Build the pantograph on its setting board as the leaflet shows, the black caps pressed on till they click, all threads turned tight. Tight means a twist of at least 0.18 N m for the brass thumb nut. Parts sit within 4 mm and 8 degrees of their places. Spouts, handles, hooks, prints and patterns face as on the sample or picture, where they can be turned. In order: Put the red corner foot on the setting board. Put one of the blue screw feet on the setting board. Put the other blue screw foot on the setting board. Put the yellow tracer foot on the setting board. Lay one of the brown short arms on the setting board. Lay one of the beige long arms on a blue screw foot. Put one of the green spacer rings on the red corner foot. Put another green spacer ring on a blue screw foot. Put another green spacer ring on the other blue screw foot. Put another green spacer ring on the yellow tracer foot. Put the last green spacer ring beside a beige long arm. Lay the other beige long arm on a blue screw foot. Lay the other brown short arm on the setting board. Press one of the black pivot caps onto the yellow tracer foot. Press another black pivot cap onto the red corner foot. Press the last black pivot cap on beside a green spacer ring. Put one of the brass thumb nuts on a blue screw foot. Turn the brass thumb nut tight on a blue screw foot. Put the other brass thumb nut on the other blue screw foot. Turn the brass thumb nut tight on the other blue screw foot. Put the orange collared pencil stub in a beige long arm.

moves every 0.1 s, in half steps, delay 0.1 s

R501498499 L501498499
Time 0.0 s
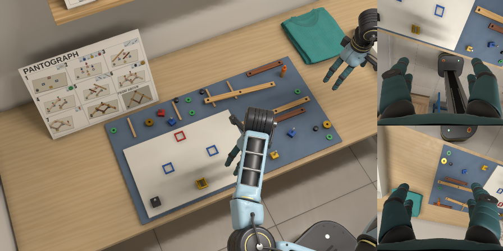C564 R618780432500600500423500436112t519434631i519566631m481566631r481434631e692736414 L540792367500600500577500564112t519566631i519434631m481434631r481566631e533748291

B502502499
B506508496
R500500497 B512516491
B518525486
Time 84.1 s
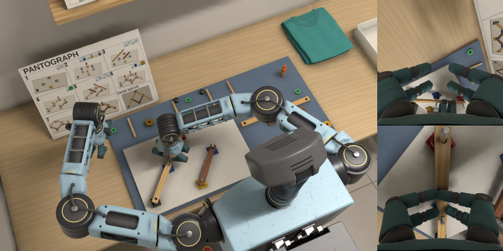C564 R480844387500600499595500470000t519491608i519504604m481516610r481491606e554770396 L423821388500600500512500599025t518520609i519479609m481479609r481521609e428758312

hold
R505508498t500503498i500499499m500491495r500504498
R505504498t500500501i500499500m500499500r500500501
R504498500t500498500i500502500m500502500r500498500
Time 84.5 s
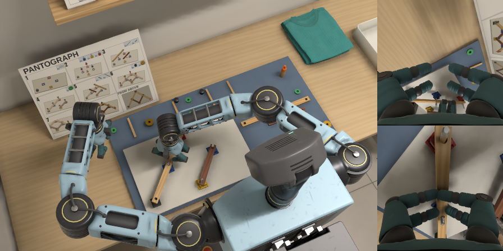C564 R480844387500600499595500470000t519491607i519504604m481516610r481491605e554770396 L423821388500600500512500599025t518520609i519479609m481479609r481521609e428758312

R504492500t500495500i500504500m500505500r500496500
R504488500t500490500i500514502m500511500r500488501
R504484497t500489501i500515504r500487503
Rt500491501i500514504m500503499r500491503
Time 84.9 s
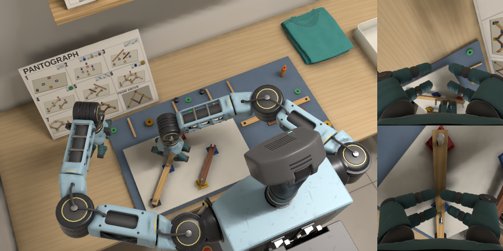C564 R480843387500600500595500470010t519485608i519511605m481522610r481485606e555770397 L423821388500600500512500599025t518520609i519479609m481479609r481521609e428758312

Rt500495501
R503496499i500505502
hold
hold
hold
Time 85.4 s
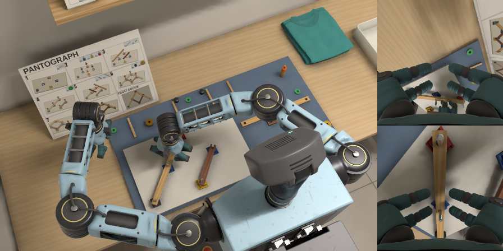C564 R480842387500600500595500470028t519478609i519522609m481523609r481478609e555769397 L423821388500600500512500599025t518520609i519479609m481479609r481521609e428758312

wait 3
R503498499
R503488499
R504478500
R515472505500504500500
R530472515500510500500
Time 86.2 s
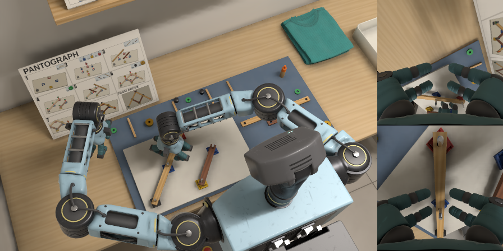C564 R481840387500600500595500470028t519478609i519522609m481523609r481478609e555768397 L423821388500600500512500599025t518520609i519479609m481479609r481521609e428758312

R557474529500522500500
R581476543500532500500
R602478556500540500500
R616480563498546499500
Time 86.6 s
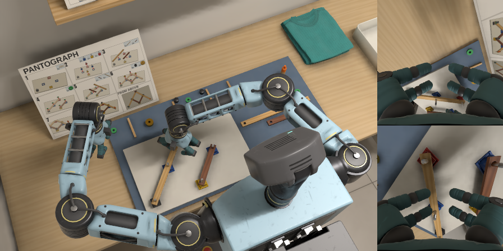C564 R489836392500600500591500459028t519478609i519522609m481523609r481478609e562765403 L423821388500600500512500599025t518520609i519479609m481479609r481521609e428758312

R623482566498548499500
R627482568499550497500 L504498500
R630482567499552497500 L513502505500496500500
R630484567499552497500 L529506514500492500500
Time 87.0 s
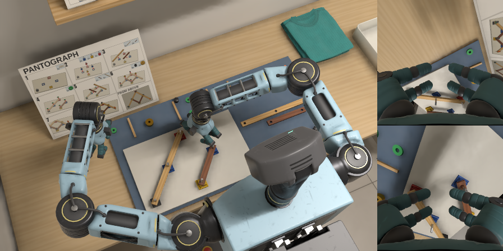C564 R508833403499600500577501437028t519478609i519522609m481523609r481478609e580760413 L423821388500600500512500599025t518520609i519479609m481479609r481521609e427758312

R629484569499552497500e624480520 L556512531500484500500
R629484569499552497500e623480510 L583518548500476500500
R630484570499552497500e623484501 L608524561500468500500
R630484570499552497500e623488492 L621530570502464501500
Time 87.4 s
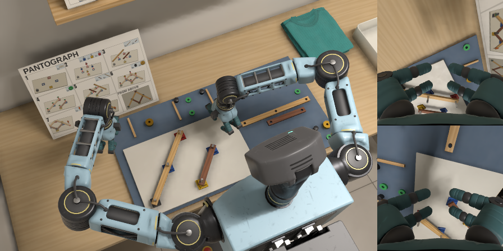C564 R527830414499600500557500418028t519478609i519522609m481523609r481478609e600757417 L432823393500600500503500600025t518520609i519479609m481479609r481521609e428758316

R629484569499550497500e620492484 L630532575502462501500e535494600
R629484569501550498500 L632532575502462501500
R629484569501552498500 L633532578501460498500
R629484569501552498500 L633532578501460498500
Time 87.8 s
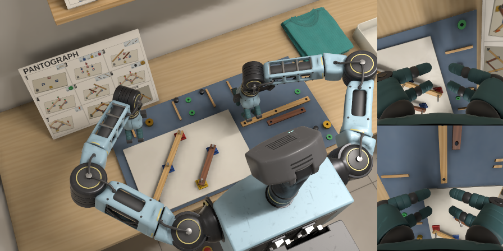C564 R547828425499600500532500405028t519478609i519522609m481523609r481478609e619755415 L452828405499600500483500598025t518520609i519479609m481479609r481521609e433757331

R629484569498552499500 L631532577503460499500
R627484568498552499500 L631532577503460499500
R627484568499552497500 L630534576503460499500
R627482568501552498500e568508458 L630534576503460499500
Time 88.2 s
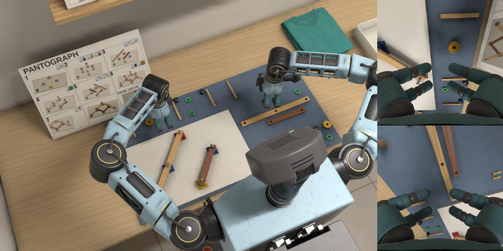C564 R567825436499600499504499400028t519478609i519522609m481523609r481478609e636757409 L472834418499600499461500592025t518520609i519479609m481479609r481521609e443759347

R627482568501550498500e562504457 L628532575503462499500
R625484567501550498500 L622532573503464499500
R619484562501548498500 L607532563503468499500
R608486557501544498500 L588532551503472499500
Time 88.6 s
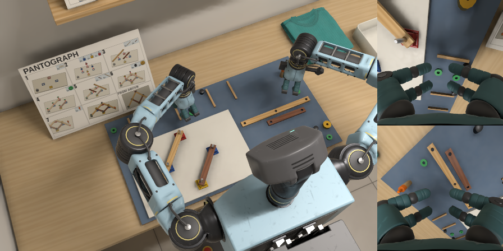C564 R587823447499600500477499403028t519478609i519522609m481523609r481478609e647758402 L492839430500600499443500582025t518520609i519479609m481479609r481521609e459763362

R583488544501534498500 L559530534503480499500
R557490529501524498500 L533528519
R532494516 L512520508
L502510501
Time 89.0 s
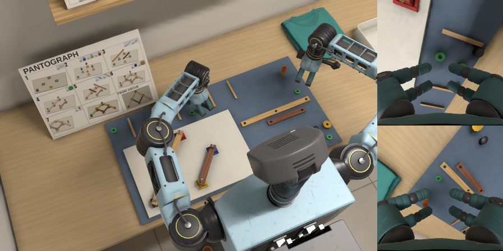C564 R600821455499600500459499409028t519478609i519522609m481523609r481478609e652759398 L502844436500600499435500576025t518520609i519479609m481479609r481521609e472768368

hold
R501498498
hold
hold
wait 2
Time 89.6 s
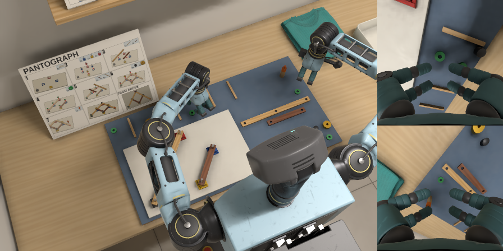C564 R601821455500600500458500409028t519478609i519522609m481523609r481478609e652760398 L502845436500600500434500576025t518520609i519479609m481479609r481521609e472769368

R497496496 L497498496
R496496496 L496498496
hold
hold
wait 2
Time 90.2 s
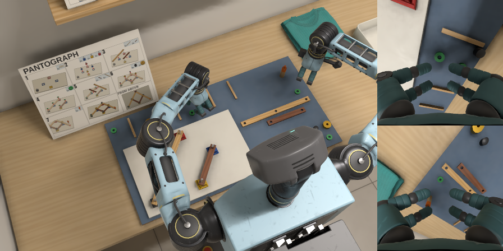C564 R601821455500600500458500409028t519478609i519522609m481523609r481478609e652760398 L502845436500600500435500576025t518520609i519479609m481479609r481521609e472769368

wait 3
L498510495
L499522493
L499534493
L500540496
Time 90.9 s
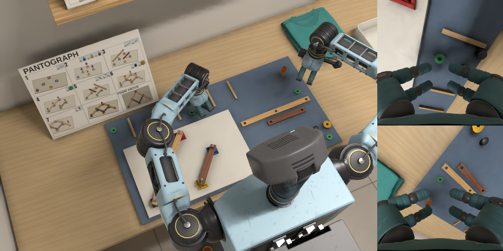C564 R601821455500600500458500409028t519478609i519522609m481523609r481478609e652760398 L502847436500600500434500576025t518520609i519479609m481479609r481521609e472770368

L500538496
L499530497
hold
hold
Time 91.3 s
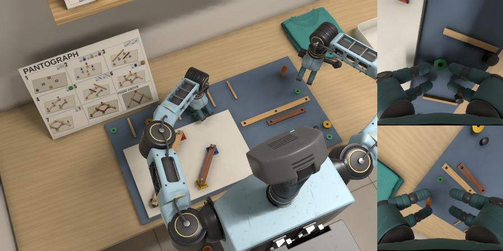C564 R601821455500600500458500409028t519478609i519522609m481523609r481478609e652760398 L502853436500600500435500576025t518520609i519479609m481479609r481521609e473773368

hold
hold
Lt500495500i500505500m500505500r500495500
hold
Lt500495500i500505500m500505500
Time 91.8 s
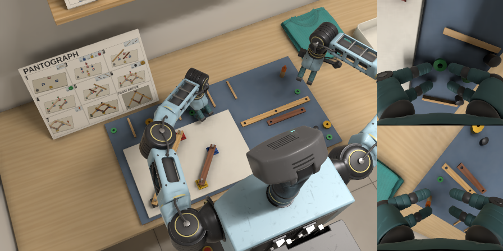C564 R601821455500600500458500409028t519478609i519522609m481523609r481478609e652760398 L502854436500600500435500576022t518518609i519481609m481481609r481519609e474774368

Lt500495500i500505500m500505500r500495500
Lt500495500i500505500m500505500r500495500
Lt500495500i500505500m500505500
Lt500501500i500499500m500505500r500495500
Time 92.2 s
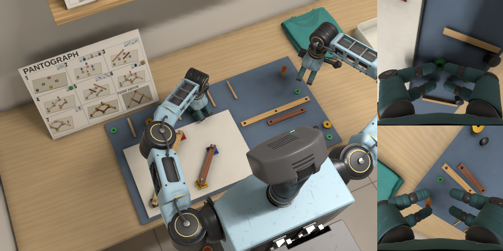C564 R601821455500600500458500409028t519478609i519522609m481523609r481478609e652760398 L502853436500600500434500576010t518512609i519486609m481487609r481513609e474774368

Lm500505500r500495500
Lm500505500
Lm500505500r500495500
Lm500505500r500495500
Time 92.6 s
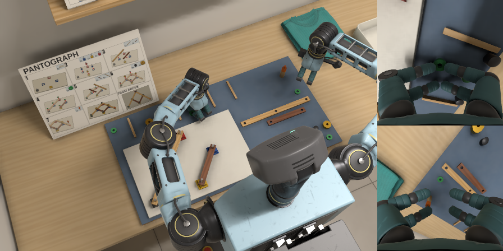C564 R601821455500600500458500409028t519478609i519522609m481523609r481478609e652760398 L502853436500600500434500576013t518514609i519485609m481492609r481508609e474774368

Lt500498499i500504498m500502498r500498498
Lt500497498m500502497r500498497
L500490496t500496499i500505498m500503497r500497497
L497480492t500497499
L490462479i500505498m500503498r500497498
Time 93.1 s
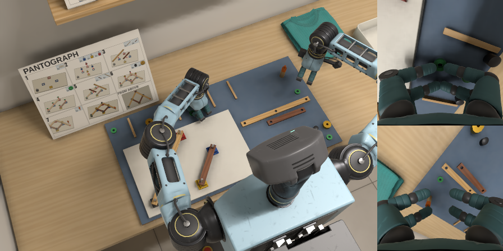C564 R601821455500600500458500409028t519478609i519522609m481523609r481478609e652760398 L502853436500600500435500576010t518513608i519486608m481494608r481507608e474774368

L484450461500498500500t500496498i500506497m500504497r500496497
R497498496e496500504 L472436439i500507496m500505497r500495497e428440470
Re496494503 L463428421500496500500t500495497i500508495m500505496r500494496
L457422407
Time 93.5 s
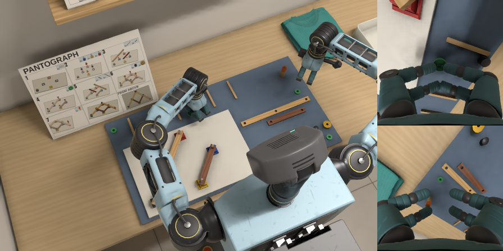C564 R601821455500600500458500409028t519478609i519522609m481523609r481478609e652760398 L500847431500600500434499575010t519512609i519486609m481494608r481506608e466768366

L456424400498496499500t500494496i500509494m500506495
L459434408i500510493m500507495r500493495
L467450423
L477476448
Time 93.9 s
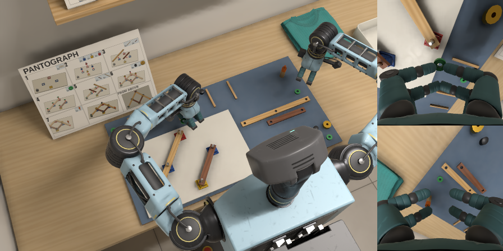C564 R601821455500600500458500409028t519478609i519522609m481523609r481478609e652759398 L493835417500600501433499574010t519512609i519486609m481494608r481506608e452757356

L487496469497498501500
L492506485
hold
hold
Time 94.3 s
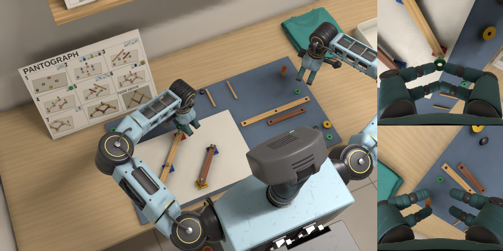C564 R601821455500600500458500409028t519478609i519522609m481523609r481478609e652759398 L491832411500600500432499573010t519512609i519486609m481494608r481505608e447755351

hold
hold
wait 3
L501510498
L502522496
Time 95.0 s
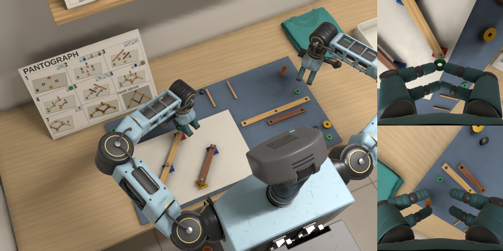C564 R601821455500600500458500409028t519478609i519522609m481523609r481478609e652759398 L490833411499600500432500573010t519512609i519486609m481494608r481505608e447755351

L502530496
L502530496
L501526498
L499524497
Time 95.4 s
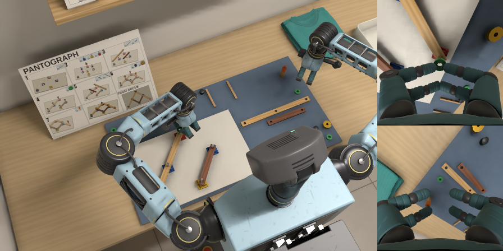C564 R601821455500600500458500409028t519478609i519522609m481523609r481478609e652759398 L491837411499600500432500573010t519512609i519486609m481494608r481505608e448757352

L499528497
L499532497
L499530497
L499524497
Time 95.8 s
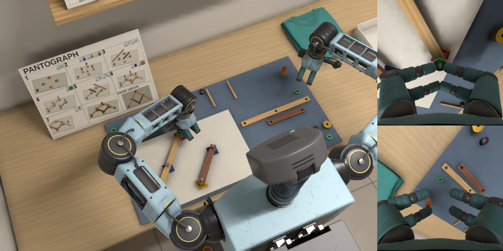C564 R601821455500600500458500409028t519478609i519522609m481523609r481478609e652759398 L491842411499600500432500573010t519512609i519486609m481494608r481505608e448759353

L499516497
hold
hold
hold
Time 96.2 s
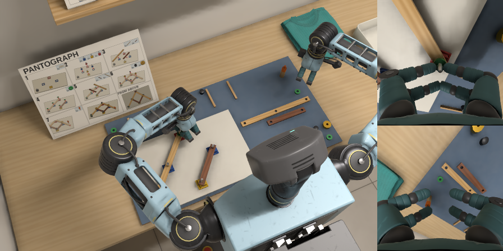C564 R601821455500600500458500409028t519478609i519522609m481523609r481478609e652759398 L491844411499600500432500573010t519512609i519486609m481494608r481505608e448761354

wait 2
Rt500501500i500498500m500498499r500501500 Lt500497498i500506497m500504498r500496498
Rt500503498i500495498m500495497r500505498 Lt500499500i500500501m500499500r500499500
Rt500501499i500498499m500498499r500502499 Lt500502500i500498500m500498500r500502500
Rt500503499i500495498m500495498r500505498 Lt500505500i500495500m500496499r500504499
Rt500500501i500501501m500500501r500499501 Lt500510500i500490500m500488500r500513500
Lt500507500i500492500r500513501
Rm500502502 Li500497500m500490501
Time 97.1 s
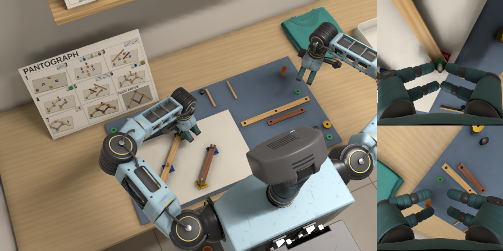C564 R601821455500600500458500409021t519480608i519518607m481519607r481482607e652759398 L491845411499600500432500573018t519517609i519483609m481490608r481510608e448761354

hold
Rr500499501
hold
L499492497m500499500
L499480497
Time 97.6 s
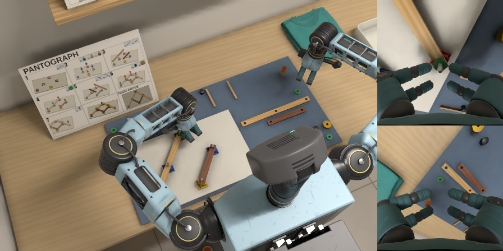C564 R601821455500600500458500409024t519480609i519520609m481521609r481480609e652759398 L491845411499600500432500573026t519521609i519479609m481480609r481520609e448761354

L490466497500504500500
L474454498500512500500
L451448500500522500500
L426448501500532500500
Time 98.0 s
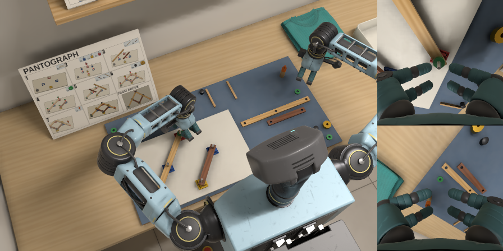C564 R601821455500600500458500409024t519480609i519520609m481521609r481480609e652759398 L490841411499600500433500575026t519521609i519479609m481480609r481520609e447759352

L405454502500540500500
L394460502500544500500
L388464504500546500500
L385468502500548500500
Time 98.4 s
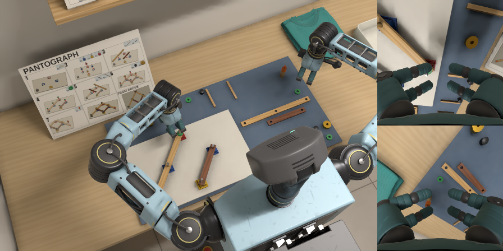C564 R601821455500600500458500409024t519480609i519520609m481521609r481480609e652759398 L477833412500600500449500586026t519521609i519479609m481480609r481520609e442757346

R498506499500502500500 L385470502499548502500
R497518501500506500500 L383470502499548502500
R492542503500514500500 L383470502499548502500
R487570507500522500500 L383470502500550500500e490496484
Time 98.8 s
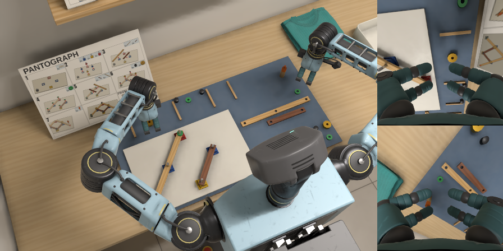C564 R601822455500600500457500410024t519480609i519520609m481521609r481480609e652759398 L458828413500600500473500596026t519521609i519479609m481480609r481520609e438757340

R484594510500526500500 L386470501500548500500
R483604512500528500500 L392472502500546500500
R485596508501524498500 L408474501499538502500
R489574504 L430480501501530503500
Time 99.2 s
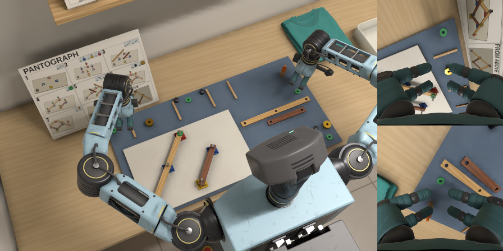C564 R598835457500600499446499416024t519480609i519520609m481521609r481480609e648761402 L440823413501600500499500600026t519521609i519479609m481480609r481520609e436757337

R496548500502510501500 L456488498
R499524497502504501500 L479492498502510501500
R501510498
hold
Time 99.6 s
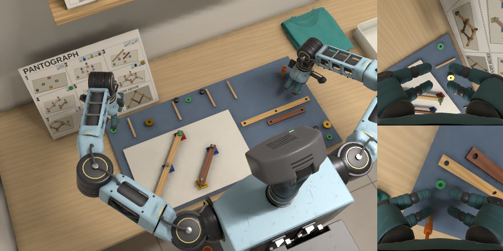C564 R597845458500600499440500420024t519480609i519520609m481521609r481480609e646764404 L431821414500600500512500599026t519521609i519479609m481480609r481520609e436757337

L499500497
hold
hold
hold
hold
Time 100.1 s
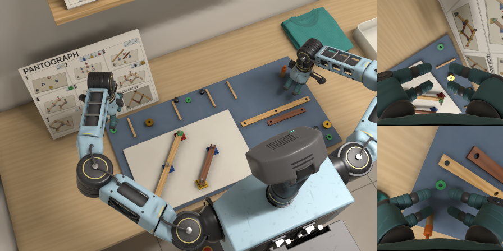C564 R597845458500600500440500420024t519480609i519520609m481521609r481480609e645764404 L431821414500600500513500599026t519521609i519479609m481480609r481520609e436757337

L503498499
R501498498
hold
hold
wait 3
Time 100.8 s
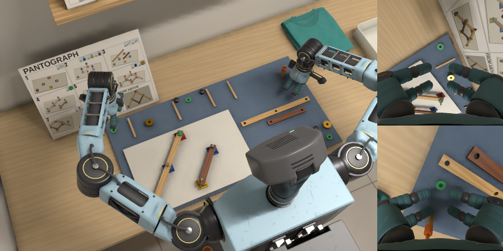C564 R597845458500600500440500420024t519480609i519520609m481521609r481480609e645764404 L431821414500600500513500599026t519521609i519479609m481480609r481520609e436757337

hold
R498508499
R496520500
R494532499
R494540499
R496538498
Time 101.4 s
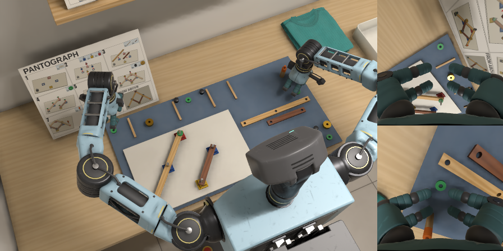C564 R597847458500600500440500420024t519480609i519520609m481521609r481480609e644765405 L431821414500600500513500599026t519521609i519479609m481480609r481520609e436757337

R499530497
hold
hold
R501502498
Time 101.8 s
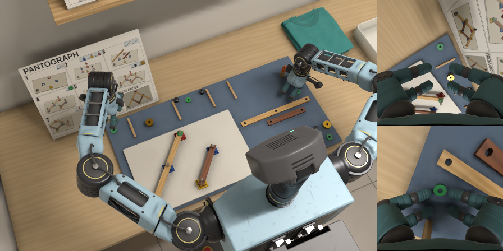C564 R596853458500600500440500420024t519480609i519520609m481521609r481480609e643766406 L431821414500600500513500599026t519521609i519479609m481480609r481520609e436757337

hold
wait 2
Rt500504501i500495501m500495500r500505500
hold
Rt500505500i500495500m500495500r500505500
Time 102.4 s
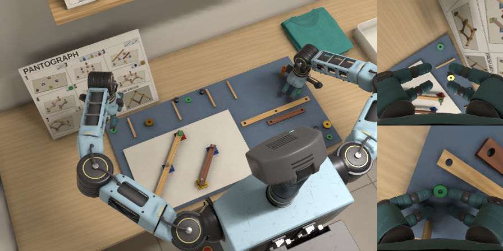C564 R596853458500600500440500420023t519480609i519520609m481520609r481480609e643767406 L431821414500600500513500599026t519521609i519479609m481480609r481520609e436757337

Rt500505500i500495500m500495500r500505500
Rt500505500i500495500m500495500r500505500
Rt500505500i500495500m500495500r500505500
Rt500499500i500501500m500495500r500505500
